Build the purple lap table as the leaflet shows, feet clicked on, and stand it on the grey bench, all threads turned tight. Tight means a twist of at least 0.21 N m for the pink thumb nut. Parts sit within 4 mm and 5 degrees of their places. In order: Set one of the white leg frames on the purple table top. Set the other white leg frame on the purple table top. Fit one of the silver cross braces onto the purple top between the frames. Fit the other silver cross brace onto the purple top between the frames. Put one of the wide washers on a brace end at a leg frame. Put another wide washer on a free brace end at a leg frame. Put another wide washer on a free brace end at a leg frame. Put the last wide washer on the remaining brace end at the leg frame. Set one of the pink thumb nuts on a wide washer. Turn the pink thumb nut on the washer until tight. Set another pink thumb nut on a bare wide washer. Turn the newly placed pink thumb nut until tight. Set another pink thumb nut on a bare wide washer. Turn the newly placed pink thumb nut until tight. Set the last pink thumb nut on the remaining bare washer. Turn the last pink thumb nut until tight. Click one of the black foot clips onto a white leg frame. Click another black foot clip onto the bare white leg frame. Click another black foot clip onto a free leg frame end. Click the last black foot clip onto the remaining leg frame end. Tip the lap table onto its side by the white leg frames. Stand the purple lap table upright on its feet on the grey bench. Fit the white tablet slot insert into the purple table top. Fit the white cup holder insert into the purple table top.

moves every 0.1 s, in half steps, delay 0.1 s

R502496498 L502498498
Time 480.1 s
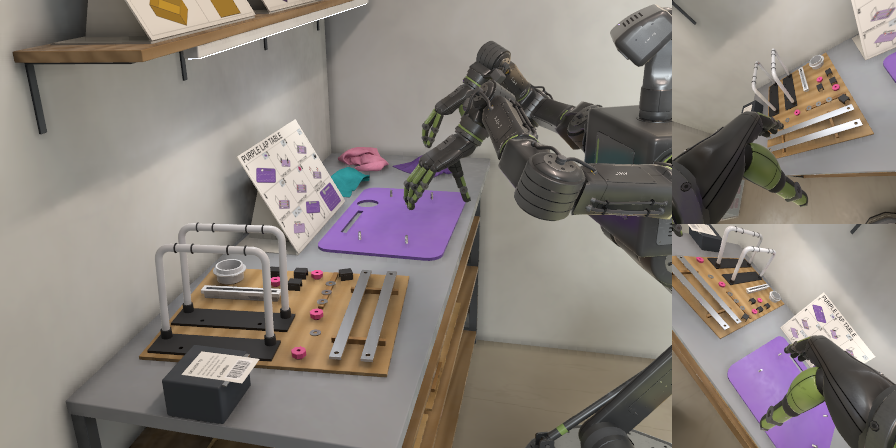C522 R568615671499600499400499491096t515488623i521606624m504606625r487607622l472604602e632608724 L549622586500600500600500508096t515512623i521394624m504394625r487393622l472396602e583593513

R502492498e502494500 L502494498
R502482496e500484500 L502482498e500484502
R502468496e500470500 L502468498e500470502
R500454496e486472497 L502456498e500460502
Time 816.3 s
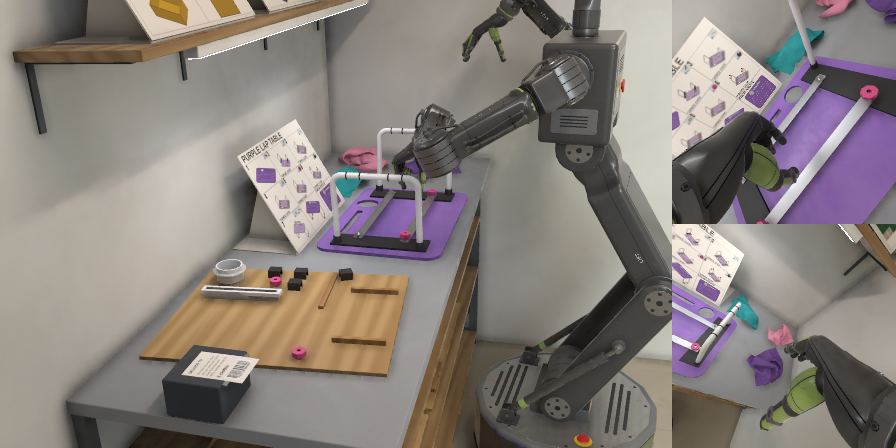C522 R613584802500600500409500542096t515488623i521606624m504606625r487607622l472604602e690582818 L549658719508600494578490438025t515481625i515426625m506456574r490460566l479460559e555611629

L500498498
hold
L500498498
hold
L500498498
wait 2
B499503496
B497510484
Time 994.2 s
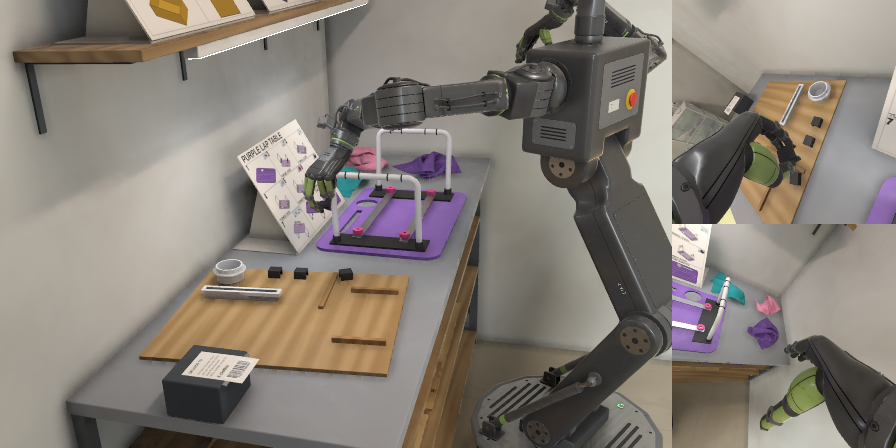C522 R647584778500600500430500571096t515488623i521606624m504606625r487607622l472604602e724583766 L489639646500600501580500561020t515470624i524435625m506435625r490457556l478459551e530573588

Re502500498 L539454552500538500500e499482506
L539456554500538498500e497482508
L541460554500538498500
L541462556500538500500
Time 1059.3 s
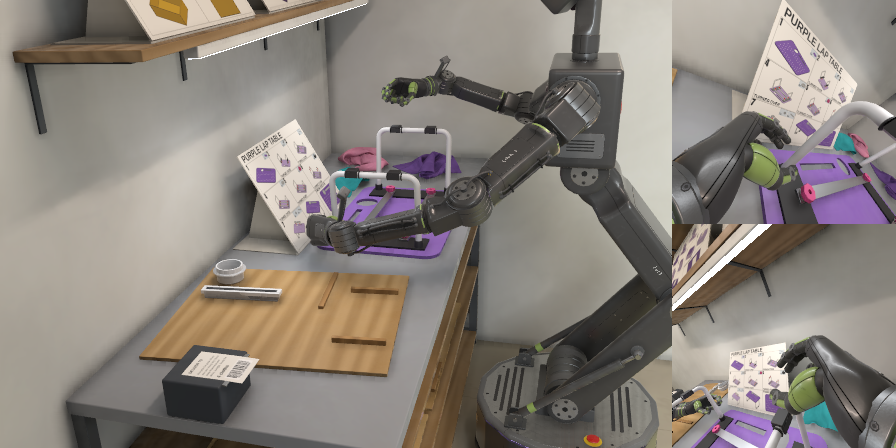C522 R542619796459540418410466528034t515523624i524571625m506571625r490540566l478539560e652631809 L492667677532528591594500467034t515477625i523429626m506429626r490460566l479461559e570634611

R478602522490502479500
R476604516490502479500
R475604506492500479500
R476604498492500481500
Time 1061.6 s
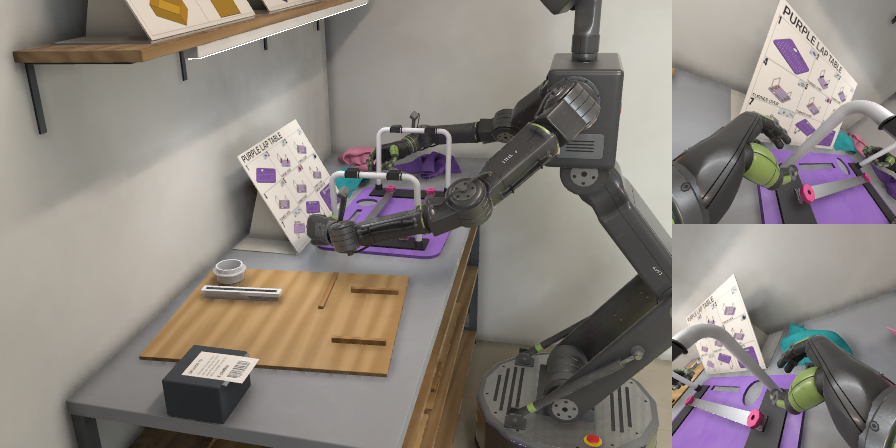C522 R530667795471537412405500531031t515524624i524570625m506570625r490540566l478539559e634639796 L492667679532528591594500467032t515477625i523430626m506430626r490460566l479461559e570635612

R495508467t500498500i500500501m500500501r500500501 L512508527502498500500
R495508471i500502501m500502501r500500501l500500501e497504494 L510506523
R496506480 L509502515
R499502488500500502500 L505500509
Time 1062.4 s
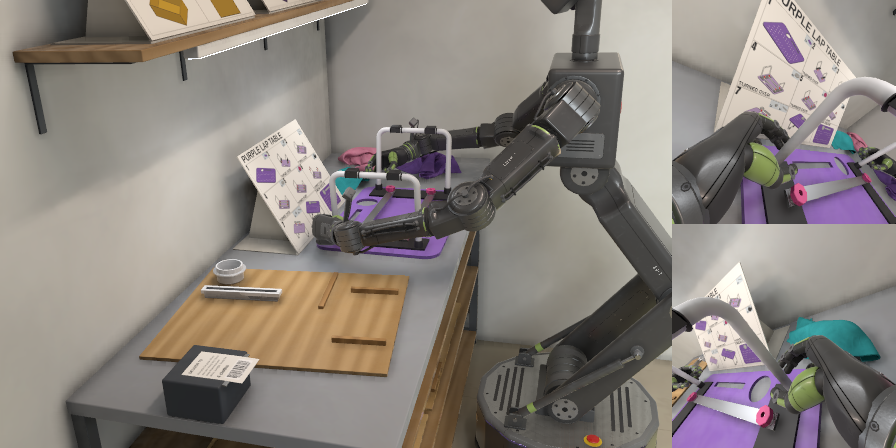C522 R529670787472537411405500530029t515525624i524569626m506569626r490540566l479539559e634641794 L494670686531527591595500467030t515476625i523431626m506431626r490460566l479461559e572637613

hold
Rt500504501i500494500m500495500 Lt500495500i500507500m500505500
hold
Rt500505500i500494500m500494500 Lt500495500i500507500m500506500
Rt500506500i500494500m500494500 Lt500495500i500507500m500506500
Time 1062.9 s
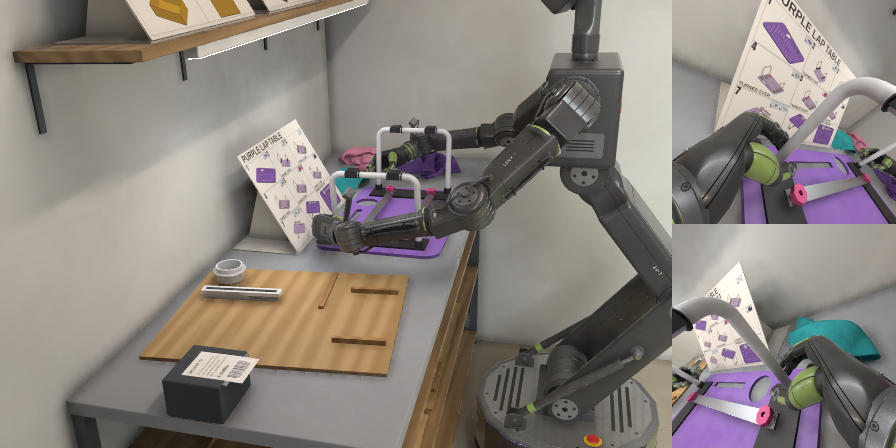C522 R529670787472537411405500530020t515528625i524563626m506564626r490540566l479539559e634641794 L494670686531527591595500467020t515471625i523437626m506436626r490460566l479461559e572637613

Rt500506500i500494500m500494500 Lt500495500i500507500m500506500
Ri500493500m500494500 Lt500495500i500507500m500506500
Rt500506499i500493499m500500499 Lt500495500i500508499m500506500
Rt499506500i500493500 Lt500495500m500506500
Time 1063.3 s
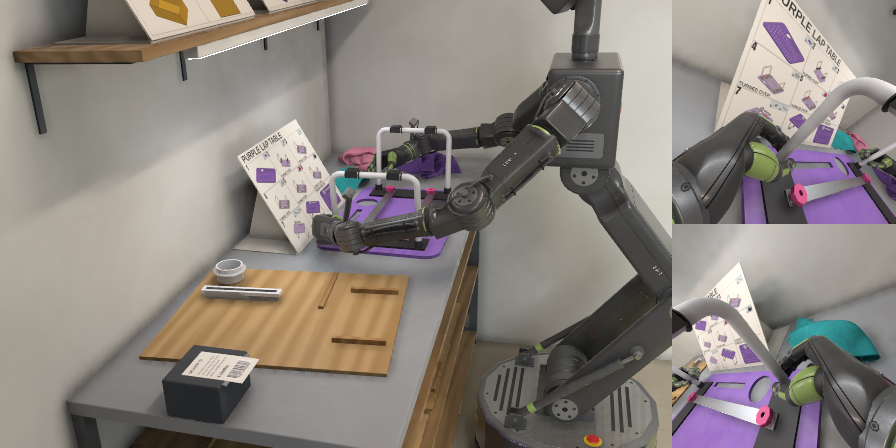C522 R528670787472537411405500530010t516534625i524557626m506561626r490540566l479539559e634641794 L494670686531527591595500467006t515465625i524446626m506443626r490460566l479461559e572637613

Rt500508497i499496498m500494497 Lm500506500
Rt502520492i497490495m499486495r500500498l500500498 Lt501493498i499504499m500503498
Rt504531485i496483491m499481492r500500497 Lt502480492i497510496m499508495r500500498l500500498
Rt504533483i496483492m499481491l501500497 Lt504469485i496516493m499514491r500500497
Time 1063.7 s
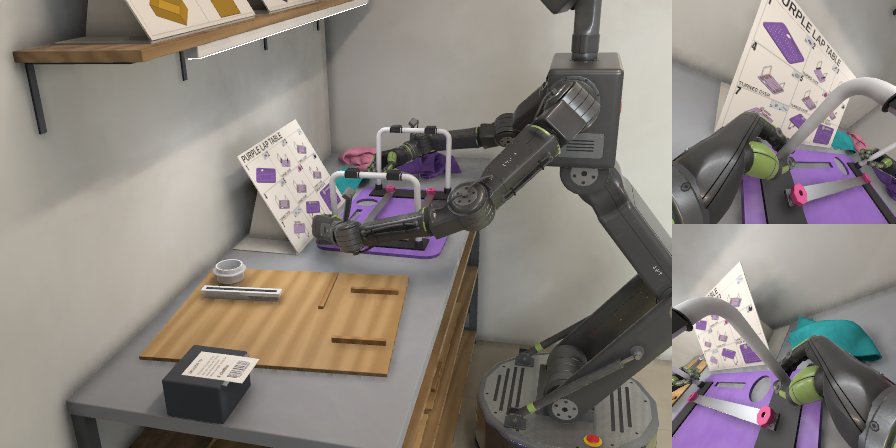C522 R528670787472537411405500530004t515537624i524554625m507559625r490540564l479539558e634641794 L495670686531527591595500467001t515463624i524448626m506446626r490460566l479461559e572637613

Rt504532484i496485493r500500497 Lt504467482i495518491m499515490r500500497l500500497
Rr500500497l501501497 Lt504468483m498515491r500500497
Rt504529485 L501496494500500502500t503469484r500500497l501500498
Ri498485493m495483491r500500497l500500498 Li494515493r500500497l501499498
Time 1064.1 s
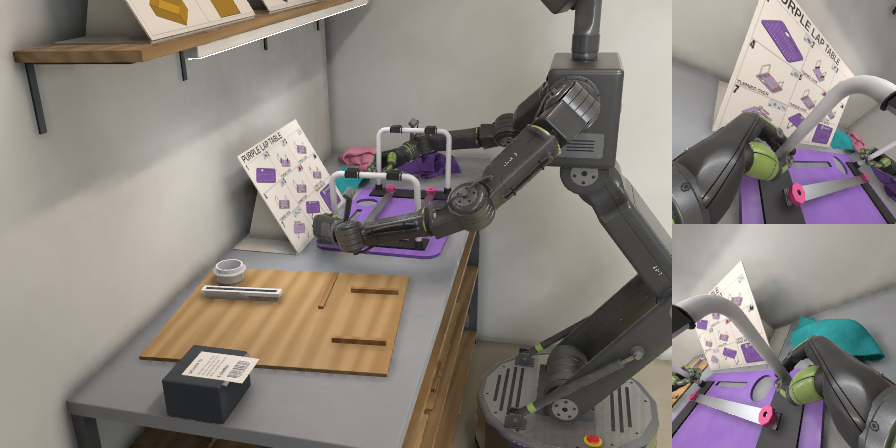C522 R528670786472537411404500529001t515540623i522553624m510558625r490540561l479540555e634641794 L495670687532527591594500467000t515460623i524451624m505448624r490460562l479460556e572637613

Rl500500498 Lt505470485r500500497l500499498
R503494510r500501497l500500498 L499496494
R503484510504502504500 L499484494499498506500i494517492r500499497l500500498
R503468510505502511500t505528486m495483491l500501498 L499468494503498510500
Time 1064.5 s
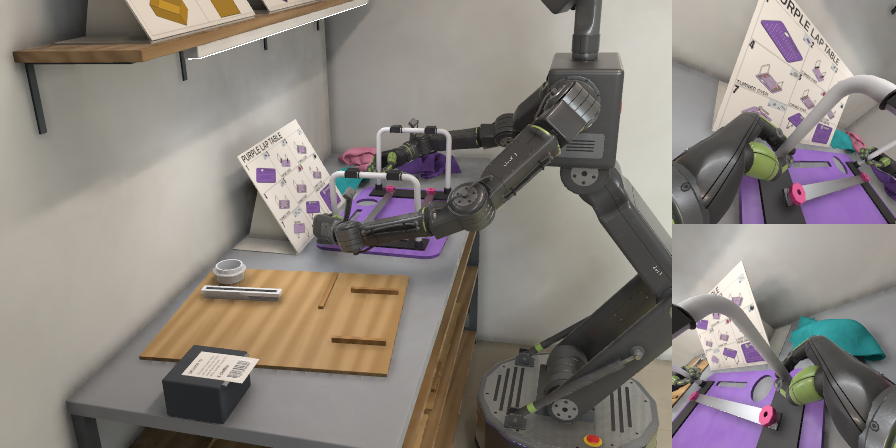C522 R528670786472537412404499529000t515540623i521553624m510557625r491541558l479540553e634642794 L495669687531528591594501467000t515460623i524450625m506448624r491460559l479459554e572637613

R505446511504502516500i499486494r499501498 L499446494506500517500l500499498
R507430513506502523500 L499428492508500525500
R507422511510502527500 L499418490509498529500m499513493r499499499l500499499
R505416511511502531500t506528486r500502499l500501500 L499412490511498531500
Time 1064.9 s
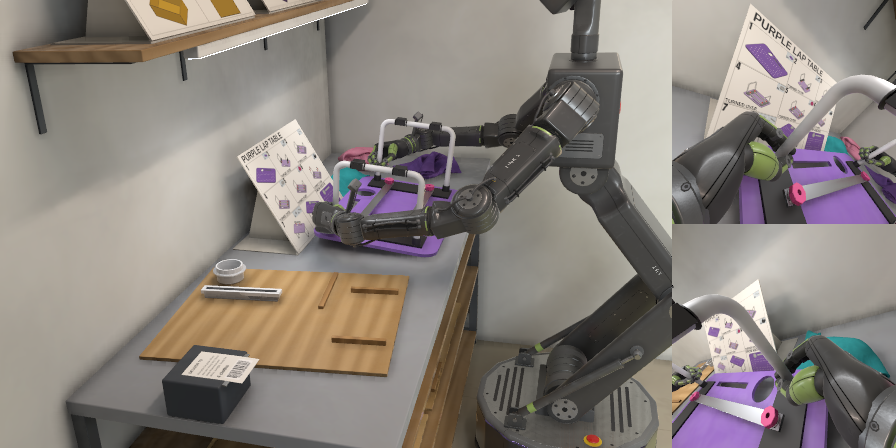C522 R528658786467537413406483529000t515541622i521551623m507554624r490542556l478541551e639642795 L495658687528527592593517467000t515460623i525450625m506449624r490459557l478459552e574638609

R503414512511502533500 L497412490513498533500
R503418512511502533500e502496504 L495414491513498535500m497511493r500498499
R503420512509502533500e498496504 L495418491513498535500
R505422513509502533500 L497420492513498533500
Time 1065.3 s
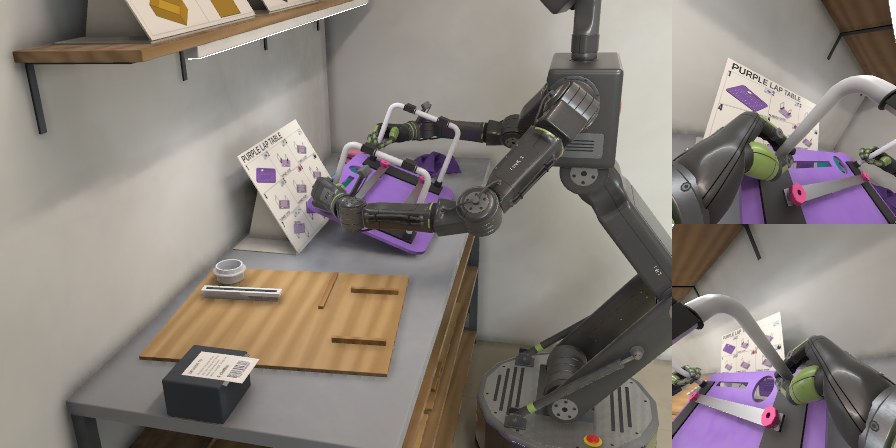C522 R528643786458534416413459526000t515542622i521551624m507554624r490543556l478542551e640643795 L495642688521525595586542470000t514460623i524451625m502450624r490457556l478458551e575639608

R503424512511502535500 L495426489513498533500
R503426512511502535500 L495428487513498535500
R503432514509502533500 L493432487511498533500
R503436514509502533500 L493436489511498533500
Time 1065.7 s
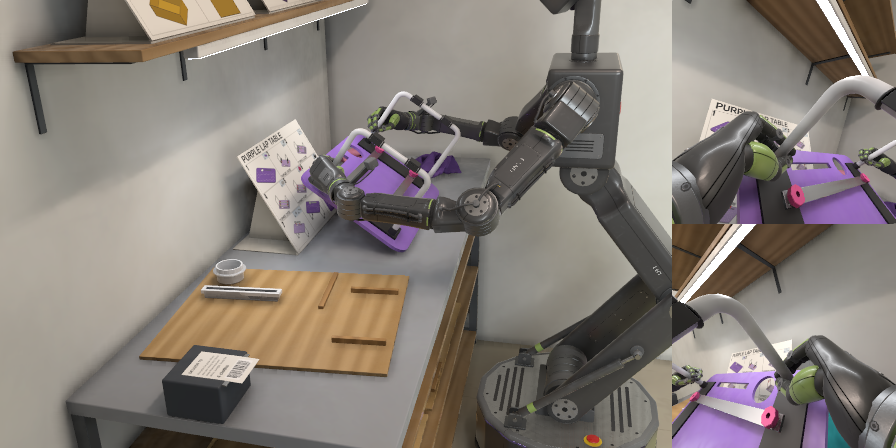C522 R527630786451529418426437522000t515542622i521551624m507554624r490543556l478542551e637644793 L494629688515521597573563475000t514460623i524452624m502451624r490457556l478458551e574640611

R503438514511502535500 L493438489513498533500
R503440514511504535500 L495442489513498535500e486500539
R503446512509504533500 L495446487513498535500i494516492m503511493
R503448512509502533500 L495448487513498533500
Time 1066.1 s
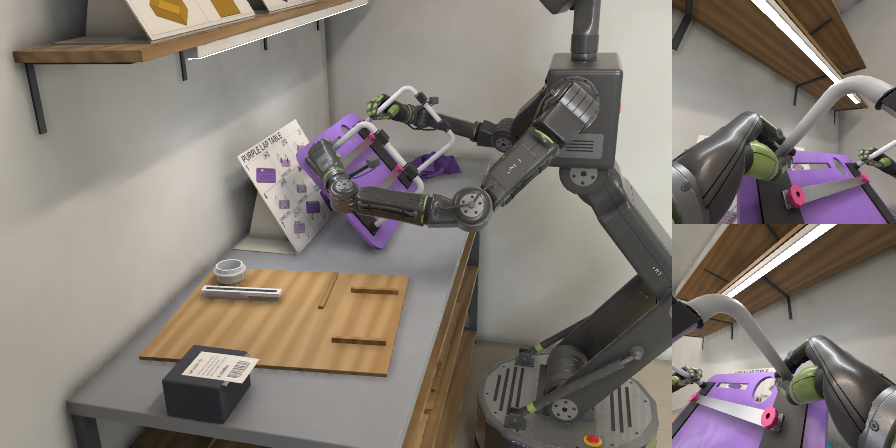C522 R526620786444522420444419517000t515542622i521550623m506553624r490543556l478542551e631644789 L493620688510516598556581481000t514460623i524452624m503451623r490457556l478458551e572640619

R505454513511502533500 L497452488513498533500
R505460513509502533500 L497460488513498531500m501509494
R507468513507502529500 L499466488511498529500
R509474511508502525500 L501472486510498525500
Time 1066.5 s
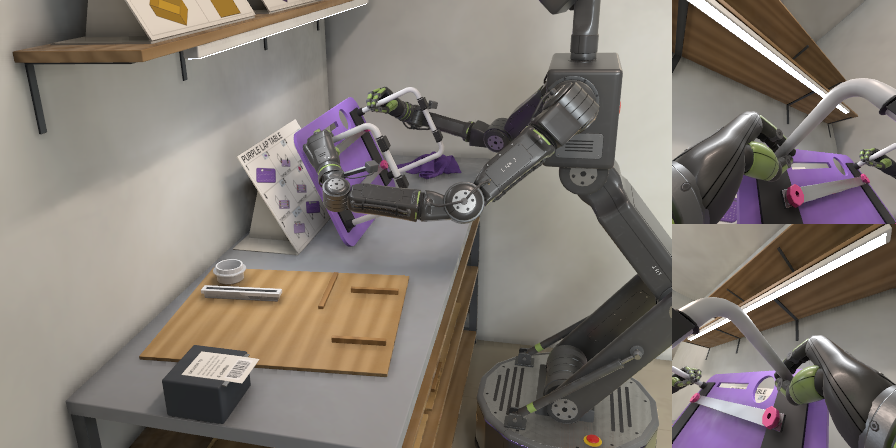C522 R525615787440515422463408511000t515541622i521550623m507554624r490543556l478542551e625642786 L492614688506510599536592489000t514460623i524452624m504451623r490457556l478458551e569638625

R517484508506502521500 L510482483508498521500
R526492506504502518500 L518490480508498519500
R536494501504502518500e510506501 L530494479506500519500e507510509
R544496498504502518500 L538496475506500519500i494517491
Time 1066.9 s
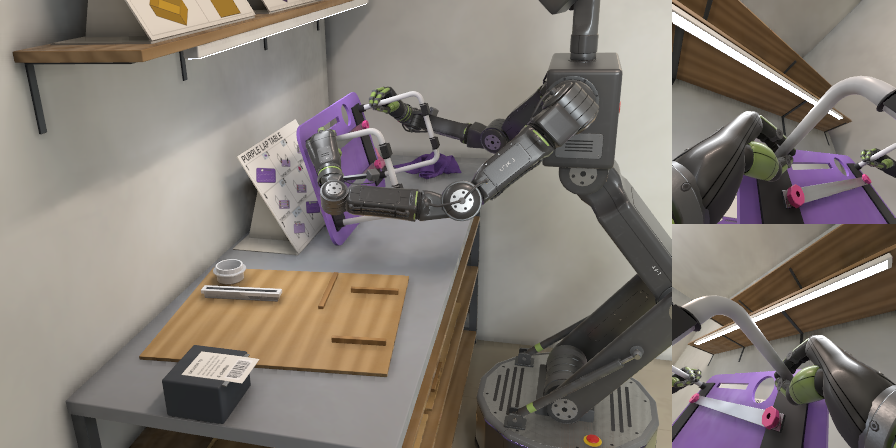C522 R529614785438509422477403507000t515542622i521550623m507554624r490543556l478542551e625644784 L496614687505506600523597493000t514460623i524452625m504451623r490457556l478458551e570640628

R555498497506502519500 L547498474508498521500
R561502494506500523500 L553500471510498523500
R569506490508500527500 L561506470510500525500
R575510489507502529500 L567510468509500529500
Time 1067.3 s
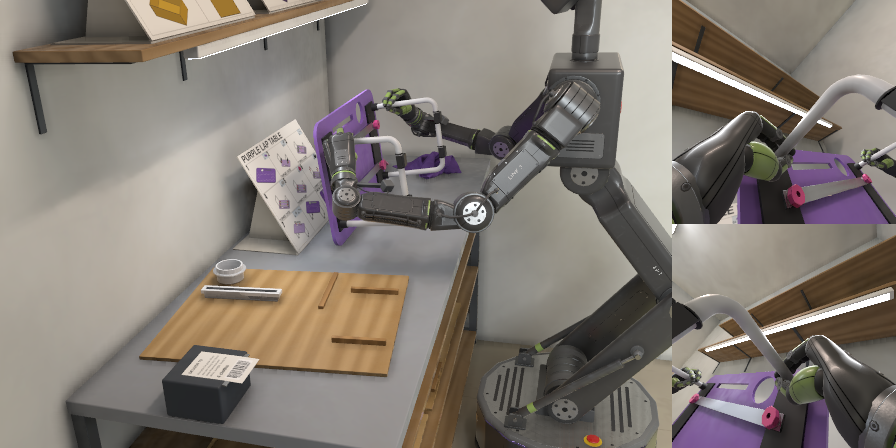C522 R541616781437503422494400501000t515542622i521551624m507554624r490543556l478542551e631650781 L508615683504500600507600499000t515460623i523452625m504451623r490457556l478458551e577647626

R577516489507502529500t504527486m498485491 L569514468511500529500
R575520489509502529500e540528486 L569520468511500529500e537530487
R571524491510500527500e535524487 L563524470511500529500e535524487
R563526492508500525500m496484490e529520487 L557526473510500527500
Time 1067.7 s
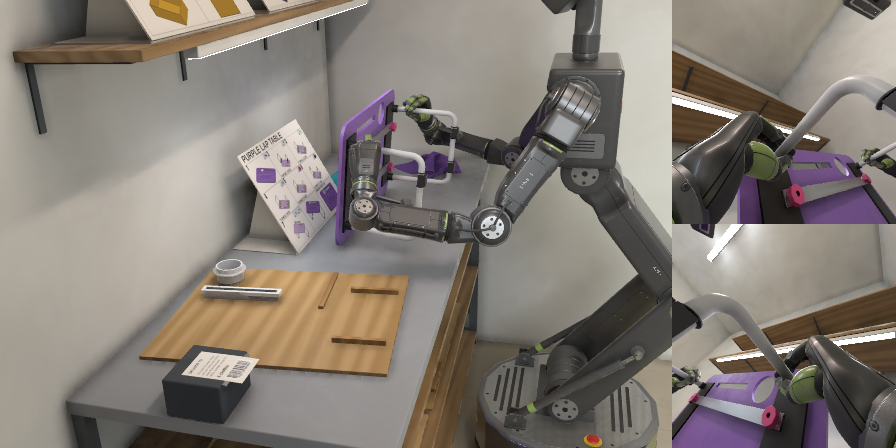C522 R556620776437495422515401494000t515543622i522551624m509553624r490543556l478542551e640657776 L523620677504494600485599507000t515459623i524451625m504450624r490457556l478458551e586655624

R548522498504500520500e521512490 L542522478508500521500t505470485i494519490
R534516503503500514500 L526516482507500513500
R522506504501500510500 L515504485505500509500
R518502506501500506500 L511502485501500506500
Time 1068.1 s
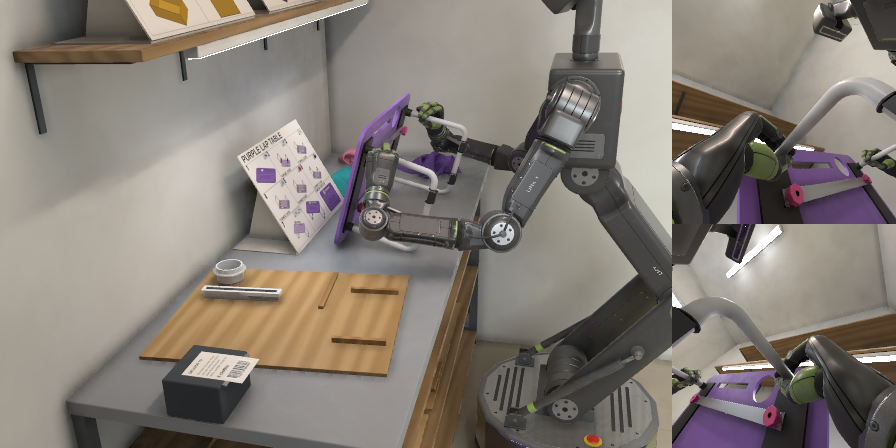C522 R563624775438490422527404492000t514543622i522551624m507553624r490543556l478542551e643660774 L529623676504490599475596511000t514459623i523451625m504450624r490457556l478458551e590657624

R516500505
R513500507
L505502486
hold
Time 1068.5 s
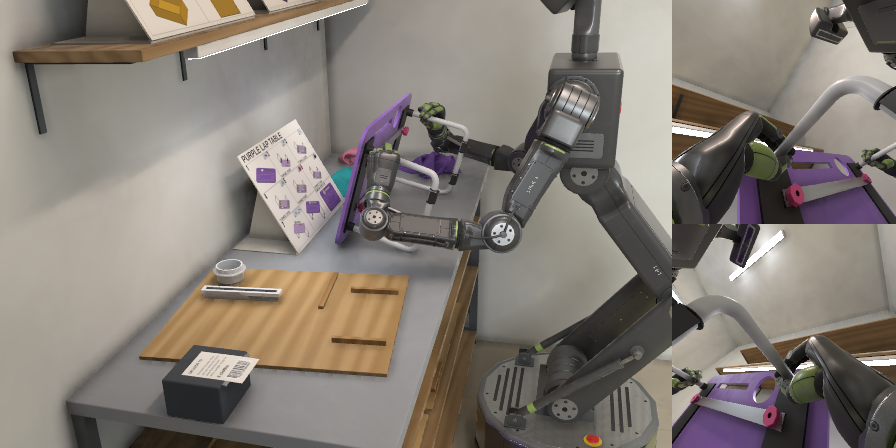C522 R563624774439490422528404491000t514543622i522552624m507553624r490543556l478542551e643660774 L530623676505490599473596511000t514459623i523451625m504450624r490457556l478458551e590657624

hold
R502498498500500500500 L502498498500500500500
hold
Rt505526486i498486494m498489494
hold
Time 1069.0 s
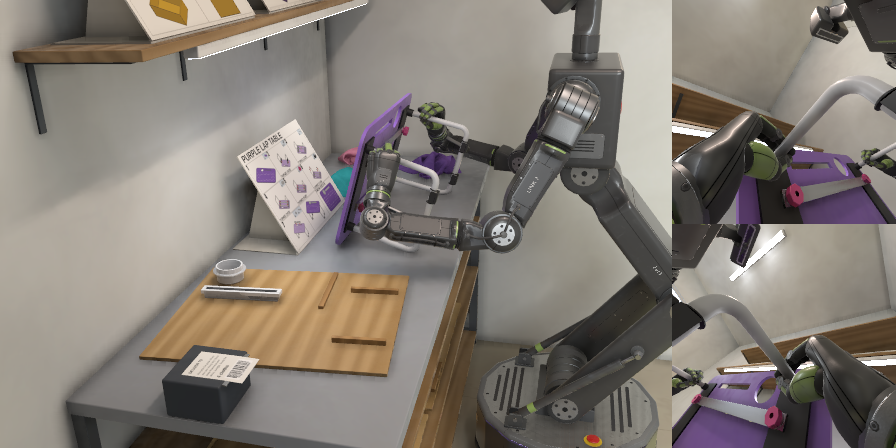C522 R563624774439490421527404491000t515544622i522551624m507551623r490543556l478542551e643660774 L530623676505491599474596510000t514459623i523451625m504451623r490457556l478458551e590657624

Li494520489m501509495
R502498500500500500500i500484493 L502498500500500500500
hold
Rt505525486i500485493 Li494519490m498510493
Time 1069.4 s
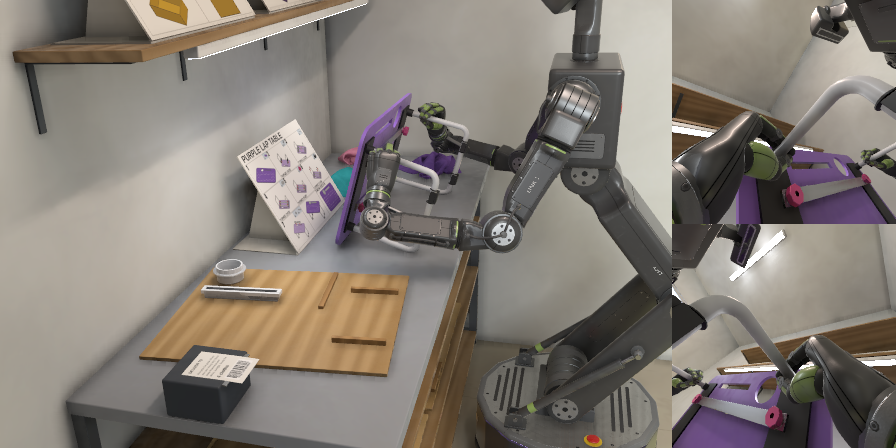C522 R563624773439490421527404491000t514545621i521552624m505551623r490543556l478542551e643660774 L530623676505491599474596510000t515459623i523452624m507452623r490457556l478458551e590657624

Rt501524487i499488495 Lt505471485m497509493
R502498500t501523486 L502498500500500500500t505472485i495518490m497509494
Rt504523486 Lt505472485
Rt501522487i497492497m499490494 Lt505473485m497508495
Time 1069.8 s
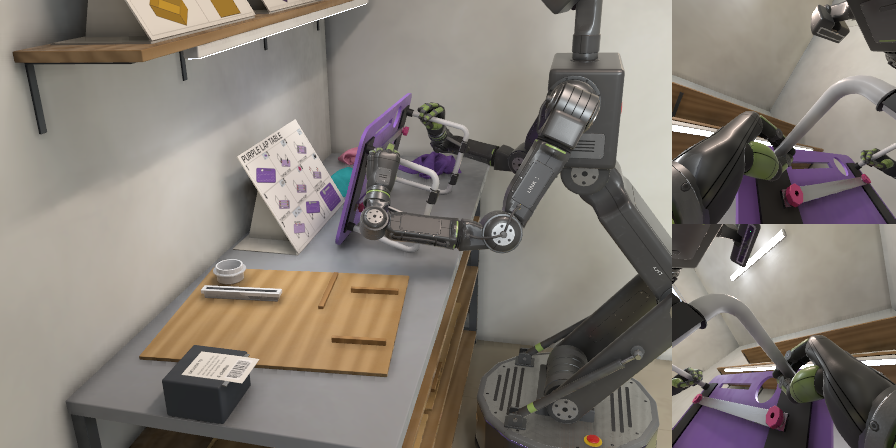C522 R563624773439490421527404491000t515547620i525550624m505551623r490543556l478542551e643660773 L530623676505491599475596510000t515458622i523452624m508452622r490457556l478458551e590657624

Ri497493497 Lm497508495
Rt501517490i497494497m501493495 Lt504478488i497515493m497506496
Rt501505497i500498500m502497499 Lt503493496i500505498m501502499
Rt501496500i502502501m501502501 Lt502505500i502497501m504497501
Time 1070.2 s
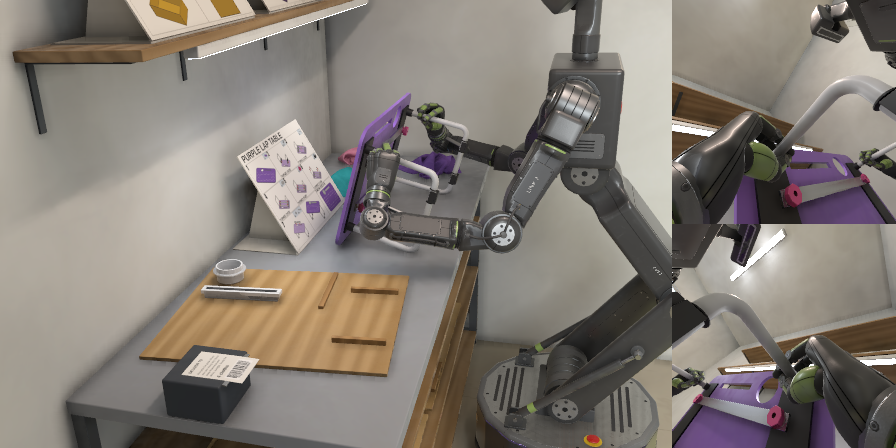C522 R563624773439490421527404491000t514548619i525551624m502550622r490543556l478542551e643660773 L530623676505491599475596510000t514458621i521451625m503452622r490457556l478458551e590657624

Rt501494500i502504500m500504501 Lt502507500i502495500m503495501
Rt500493501i501505500m499507501 Lt501508500i501493500m502493500
Rt500483503i501517501m500515502r500498504l501498502 Lt500515502i501483501m502483502r500502503l500501501
Rt500484504i500513501m503516502r500499503l501498503 Lt500511502m501485502r500503504l501503503
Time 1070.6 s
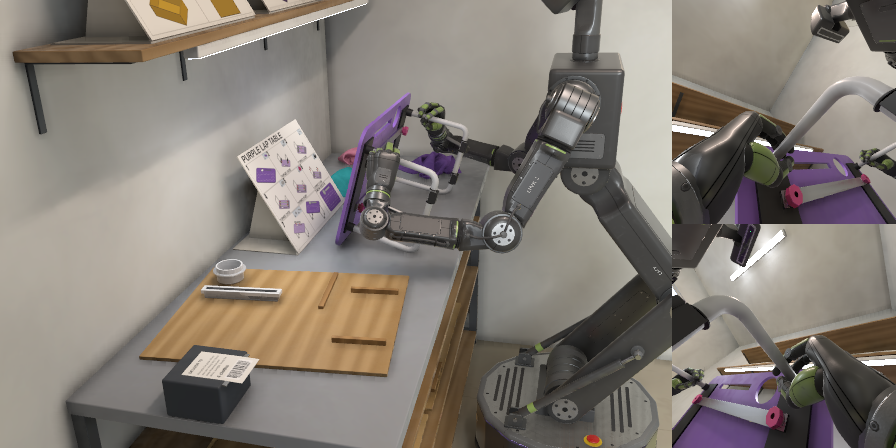C522 R563624773439490421527404491004t515539620i527559625m502558624r490543556l478541551e643660774 L530623676505491599475596510009t516468622i524443625m507443623r490457557l478459551e590657624

Ri498509500r500498507l501498506 Li500489501m500489502r500501505l501502505
Rt500494502i497502500m503504500r500500504 Lt500502501m499496501r500501503l500501503
Rm501499500r500500504l500499503 Lr500500502l500500502
R504498500r500500502l500500502 L502498498r500500502l500500502
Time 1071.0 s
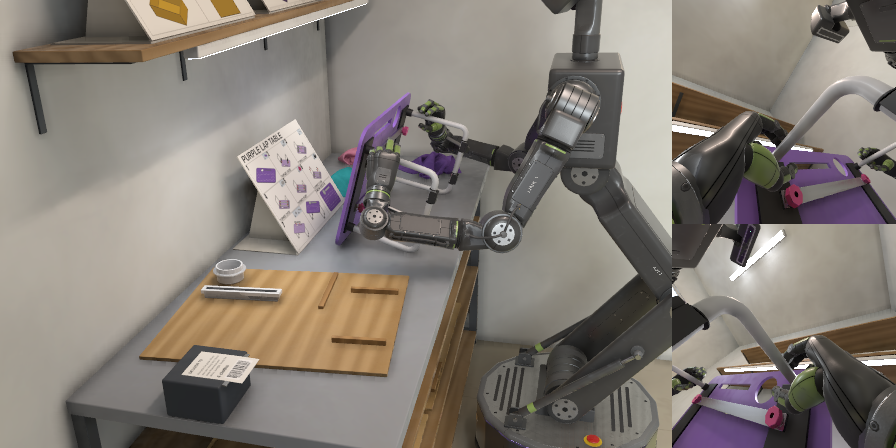C522 R563624773439490421527404491027t515526624i524568626m506569625r490542563l479539557e643660774 L530623676505491599475596510028t516475624i524432626m507432625r490460561l478461556e590657624

R515500515498502502500m501498500r500500502l500500502 L502500478502500502500r500500502
R531502537 L500504454r500500502
R534502545497502492500r500499501 L497504445497498494500t499499501i499501500r500500502l500500502
R528500545494502479500r500499501 L494502451492498481500r500500502
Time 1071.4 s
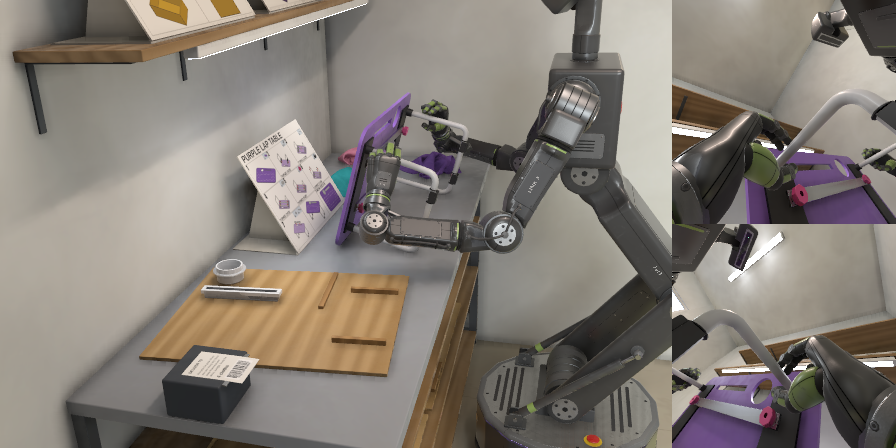C522 R568625780438490422525404492026t515526624i524567626m507567625r490541565l479539559e646660776 L529624668504491600476597510028t515475624i524432626m506432625r490459564l478461558e591657620

R521502538490500473500 L492500461488500473500r500500502e514504481
R513502531489500469500r500499501 L489502471487500469500t500499500l501500501
R503504528489500465500r500500501 L484502478487498467500
R498502526489500465500e532492523 L482502482487498467500
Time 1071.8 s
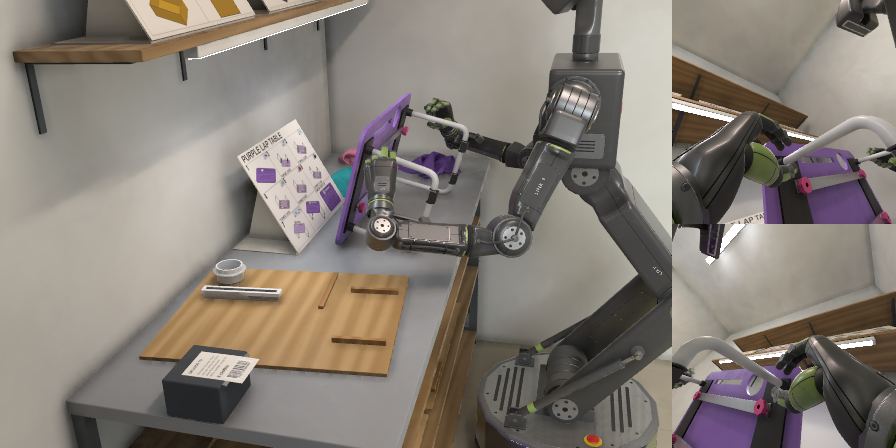C522 R570626788436500423501400499026t515526624i524567626m507567625r490540566l479539559e654659780 L527625661503500600499600500026t515474625i523433626m506432625r490459566l479461559e594657615

R494504524487500467500e530490523 L481504486487498465500
R492506521487500467500 L479508490487498465500
R488508521489500467500 L477508492487498467500
R484508521489500467500 L476510494487498467500
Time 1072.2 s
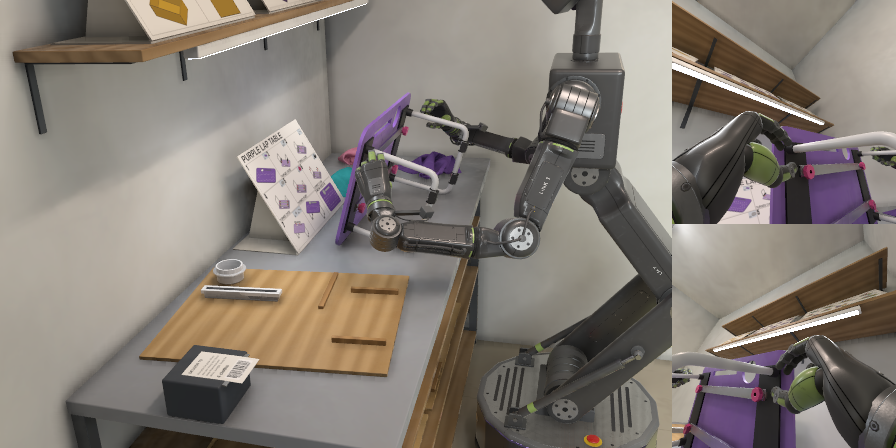C522 R568628793438510422475403508026t515526624i524567626m507567625r490540566l479539559e659657785 L521627659503509600525596490026t515473625i523433626m506432625r490459566l479461559e596656608

R482510518487500465500 L476510496487498467500
R480512516487500465500 L476512498487498467500
R478512516489500467500 L476512500487498467500
R476512516489500467500 L476514502487498467500e495480469
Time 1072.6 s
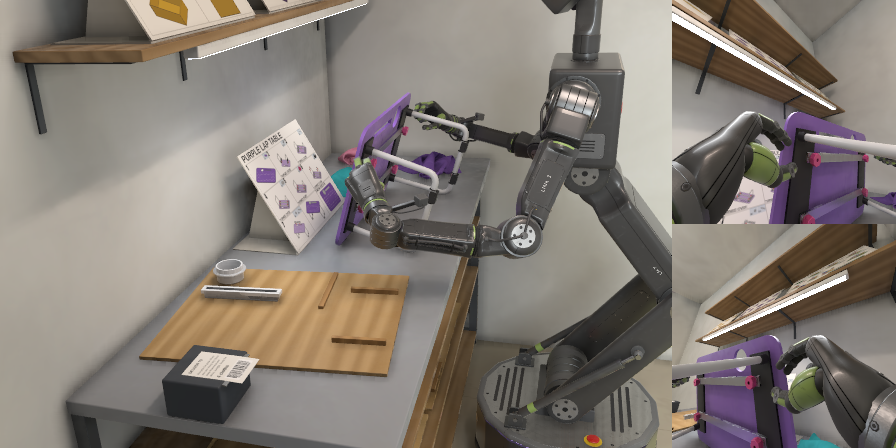C522 R563632797442519421450415516026t515526624i524567626m507567625r490540566l479539559e661654790 L516631659506518598550585482026t515473625i523433626m506432625r490459566l479461559e595653603

R475514514489500465500 L473514506487498467500
R475514512489500465500 L473516506487498465500
R473516510487500467500e499474528 L473518508487498465500
R471518507487500467500e495472528 L473518510487498467500
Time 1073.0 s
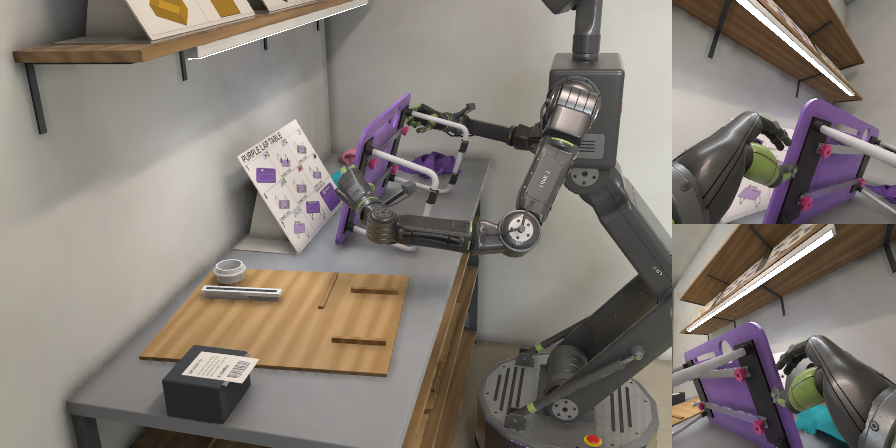C522 R557636800449526418429433523026t515526624i524567626m507567625r490540566l479539559e661648796 L510635660512525596570566475026t515473625i523433626m506432625r490459566l479461559e593648598

R471520505489500467500 L475520512487496467500
R472520503489500467500 L477520514487496467500
R474518500489502467500 L479516514487498469500
R476512498491502469500 L483514514489498471500
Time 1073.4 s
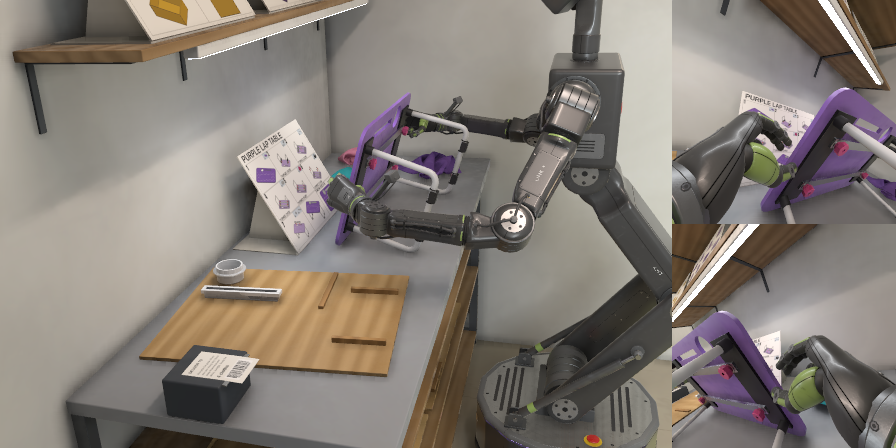C522 R551641800456531416415456528026t515526624i524567626m507567625r490540566l479539559e659643801 L504640663518530594585543470026t515473625i523433626m506432625r490459566l479461559e588642596

R482508494492500475500 L491510511490498477500
R490504495494500483500 L497504508494498483500
R497500494497500490500 L499498506497500490500
L502500504496500496500
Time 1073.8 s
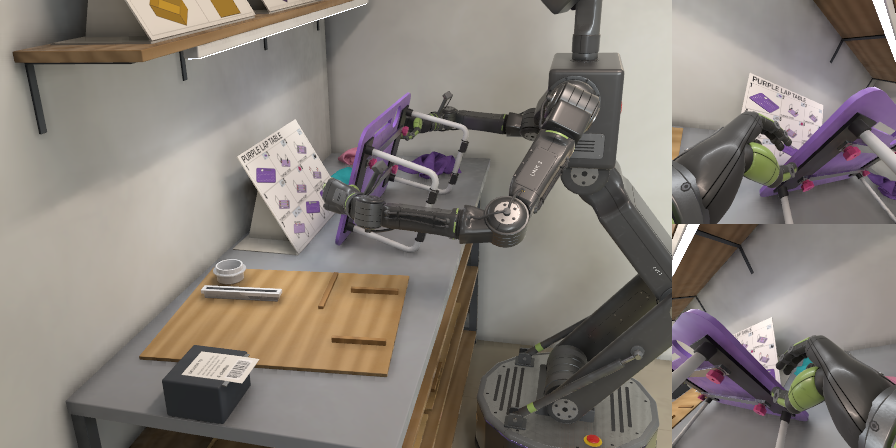C522 R548643799461533414409470530026t515526624i524567626m507567625r490540566l479539559e657640804 L502642666522532592590529469026t515473625i523433626m506432625r490459566l479461559e586639594

R502498498500500498500 L502498502498500498500
hold
hold
R493504485498498498500t500502501i500496500m500497500 L505502514t500497500i500503500m500504500
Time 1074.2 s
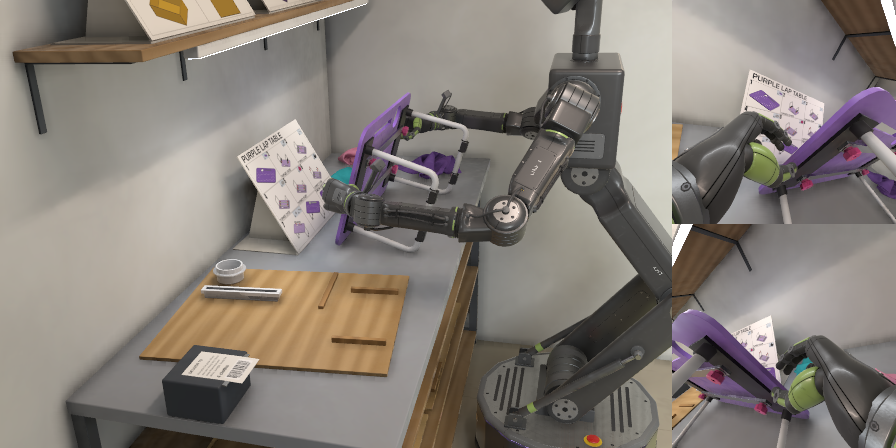C522 R548643799461534414409471530026t515526624i524567626m507567625r490540566l479539559e657639804 L502642666522532592591528468026t515473625i523433626m506432625r490459566l479461559e586639594

R486510473t500503501 L507508531502502498500t501491498i500505499m500504499
R485510468498500498500t501502500i499497499 L509512537t500497500i500503500m500503500
R487508471t501513497i499493498m499493498r500500498l500500499 L509508533t501489497i500506498m500505498r500500499l500500499
R492506477t500502500i500500499m500499500r499500500l500500501 L508504523t499503500i500499500m500500501r500501500l500500501e500502504
